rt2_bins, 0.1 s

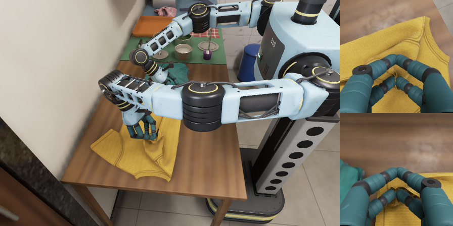R 430 -68 55, -68 0 -74, 0 100 1, 0, tips 19 -4 131, 19 5 132, -19 7 129, -19 -9 129. L 502 212 76, -44 19 -88, 41 91 -1, 0, tips 19 4 131, 19 -5 133, -19 -7 129, -19 6 128. Base. Camera 370 644 658, 9 -68 -72, -99 -11 -2

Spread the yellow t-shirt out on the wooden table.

0 129 127 127 128 131 128 254 128 128 128 128 128 128 128 128 128 128 128 128 129 128 125 128 129 126 255 128 128 128 128 128 128 128 128 128 128 128 128 128 128 128
